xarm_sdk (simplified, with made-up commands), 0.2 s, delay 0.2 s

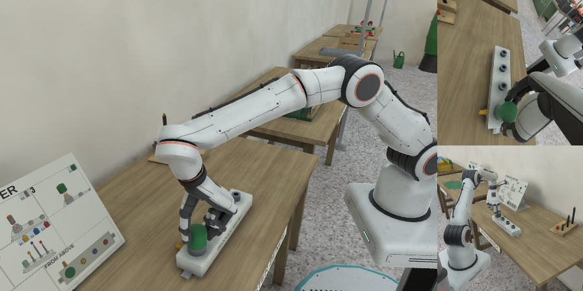R 660 181 103, 24 16 -96, -78 -55 -29, 47, tips 14 30 176, 34 99 178, 9 98 177, -15 61 79, -31 59 72. Base. Camera 586 794 697, 3 -88 -48, -100 -4 1
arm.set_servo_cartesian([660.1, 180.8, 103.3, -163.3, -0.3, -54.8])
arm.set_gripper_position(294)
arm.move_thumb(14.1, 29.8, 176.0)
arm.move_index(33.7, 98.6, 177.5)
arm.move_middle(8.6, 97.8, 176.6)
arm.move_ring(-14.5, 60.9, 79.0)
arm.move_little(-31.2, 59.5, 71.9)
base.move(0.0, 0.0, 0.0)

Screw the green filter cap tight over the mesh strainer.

arm.set_servo_cartesian([661.1, 178.9, 103.2, -163.0, 0.4, -63.1])
arm.set_gripper_position(205)
arm.move_thumb(31.4, 56.7, 170.5)
arm.move_index(32.5, 90.3, 175.7)
arm.move_middle(8.5, 89.2, 173.9)
arm.move_ring(-14.4, 60.7, 79.0)
arm.move_little(-30.4, 59.0, 72.4)
base.move(0.1, -0.1, 0.0)
